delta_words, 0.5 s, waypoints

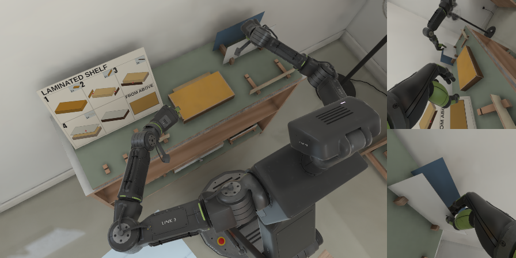R 320 1066 887, 41 87 29, -50 -5 86, 0, tips 15 41 124, 24 53 126, 7 54 125, -10 40 65, -22 39 59. L -45 1054 473, -10 84 54, -79 26 -56, 34, tips 15 -22 124, 23 -71 126, 6 -72 125, -10 -40 66, -21 -39 59. Base. Camera 1222, 5 93 37, 100 -5 0

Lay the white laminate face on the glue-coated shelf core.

R left 1 up 25 near 1t502517493i497489496m499492495r500500495l501501496 L right 0 close 10t500496500i500506500m500505500r500500500l500500500 B500500500
